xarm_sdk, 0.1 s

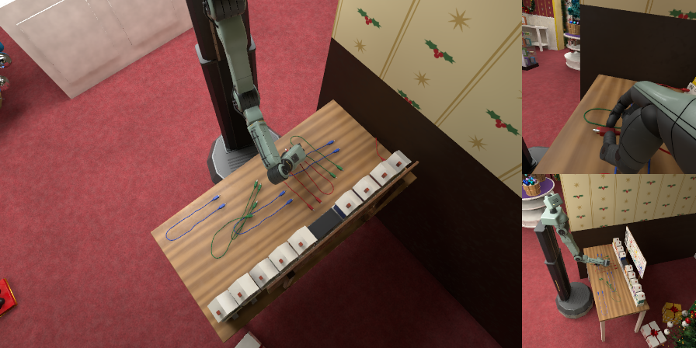R 351 146 65, -49 -1 -87, -23 97 12, 0, tips 20 42 129, 25 69 131, 8 53 78, -13 50 71. Base. Camera 989 -142 1485, -37 8 -92, 31 95 -4
arm.set_servo_cartesian([351.4, 146.0, 64.9, 172.0, -28.3, -162.7])
arm.set_gripper_position(0)
arm.move_thumb(20.0, 42.4, 129.1)
arm.move_index(25.3, 68.6, 131.3)
arm.move_middle(8.2, 52.9, 78.1)
arm.move_ring(-13.4, 49.7, 70.8)
base.move(0.0, 0.0, 0.0)

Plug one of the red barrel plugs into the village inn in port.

arm.set_servo_cartesian([359.7, 152.5, 104.5, 170.8, -25.8, -170.2])
arm.move_thumb(24.0, 59.5, 119.7)
arm.move_index(27.8, 51.5, 120.8)
arm.move_middle(8.2, 53.9, 76.1)
arm.move_ring(-13.5, 50.5, 68.6)
